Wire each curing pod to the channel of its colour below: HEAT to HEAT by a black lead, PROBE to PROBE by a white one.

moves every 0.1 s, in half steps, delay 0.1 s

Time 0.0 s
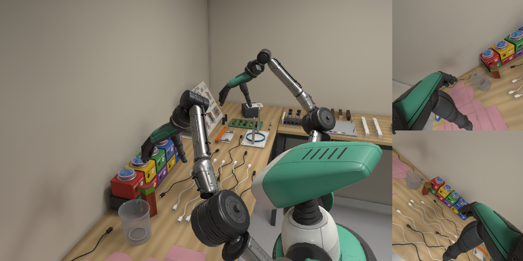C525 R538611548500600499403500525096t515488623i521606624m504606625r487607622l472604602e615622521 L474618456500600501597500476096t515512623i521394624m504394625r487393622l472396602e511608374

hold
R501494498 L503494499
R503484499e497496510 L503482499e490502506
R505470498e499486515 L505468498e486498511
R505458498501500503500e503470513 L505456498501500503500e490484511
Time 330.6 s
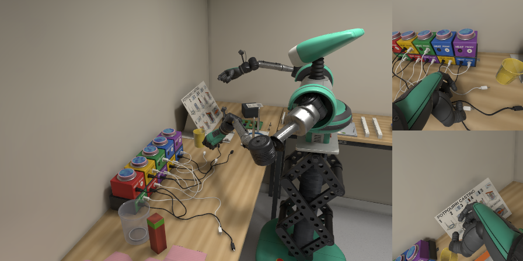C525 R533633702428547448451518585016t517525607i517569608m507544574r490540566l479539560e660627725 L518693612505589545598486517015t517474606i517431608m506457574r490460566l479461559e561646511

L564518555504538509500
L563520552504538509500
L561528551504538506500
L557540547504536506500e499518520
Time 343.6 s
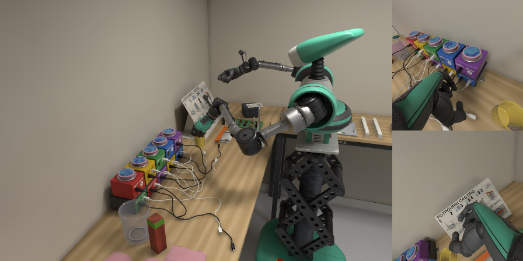C525 R533633702428547448451518585016t517525607i517569608m507544574r490540566l479539560e660627725 L498683626489589544584485553016t518474606i517431608m506457574r490460566l478461560e553652539

L517556515500538509500
L511560510500536509500
L504564505500536509500e512510472
L502564501500536509500e512506472
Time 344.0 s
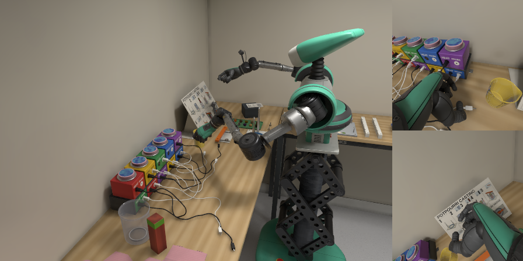C525 R533633702428547448451518585016t517525607i517569608m507544574r490540566l479539560e660627725 L502695631496589545596491527016t518474606i517431608m506457574r490460566l478461560e555656534

L500562500502536510500e512508477
L498562499503534508500
L498562499501530507500
L498556499499522506500
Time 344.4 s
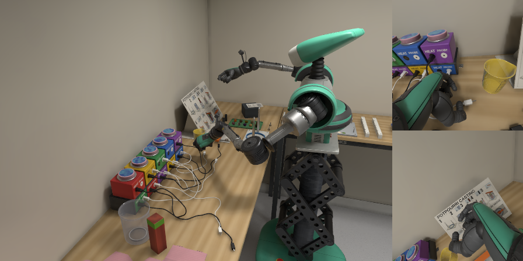C525 R533633702428547448451518585016t517525607i517569608m507544574r490540566l479539560e660627725 L503709631502589545600497501016t518474606i517431608m506457574r490460566l478461560e558658530

L498544499501512503500
L500528500
L500512500
hold
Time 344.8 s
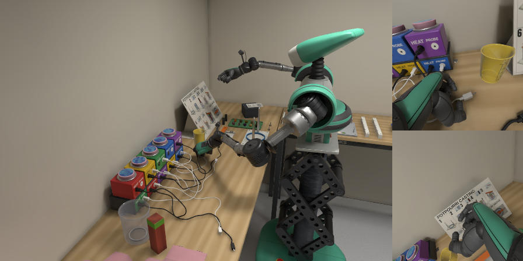C525 R533633702428547448451518585016t517525607i517569608m507544574r490540566l479539560e660627725 L502719631505589545599500490016t518474606i517431608m506457574r490460566l478461560e559660530

hold
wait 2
L500508504t500495500i500505500
L503516508
L503518508i500505500
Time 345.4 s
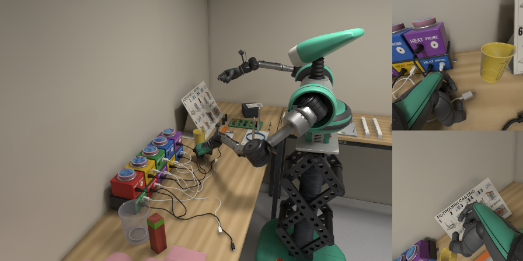C525 R533633702428547448451518585016t517525607i517569608m507544574r490540566l479539560e660627725 L502720631505589545600500490014t517474606i517432608m506457574r490460566l478461560e560660530

L500516504t500498500i500502500
L499512502t500500499i501503499l501500499
L500508500t500502500i500501500l501500500
Lt500500499i500502499
